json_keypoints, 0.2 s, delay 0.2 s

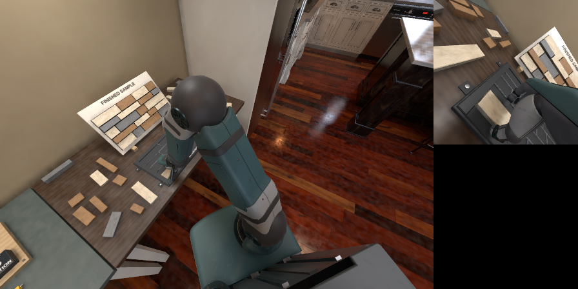R 460 236 852, 10 -12 -99, 75 66 0, 29, tips 16 17 124, 16 77 126, 6 45 63. Base. Camera 10 149 1573, 57 -20 -80, -33 -94 0
{"arm": {"points": [447.5, 249.8, 970.3, 441.8, 219.5, 851.9, 478.1, 251.7, 851.8], "thumb": [16.2, 17.2, 124.1], "index": [15.5, 76.9, 125.5], "middle": [6.4, 44.6, 63.3]}, "base": [0.0, 0.0, 0.000]}

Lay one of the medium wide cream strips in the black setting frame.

{"arm": {"points": [447.1, 249.9, 970.0, 439.1, 217.4, 851.6, 480.3, 253.9, 851.5], "thumb": [15.2, 11.7, 124.1], "index": [15.6, 79.5, 125.5], "middle": [6.4, 43.5, 73.6]}, "base": [-0.1, 0.0, 0.000]}
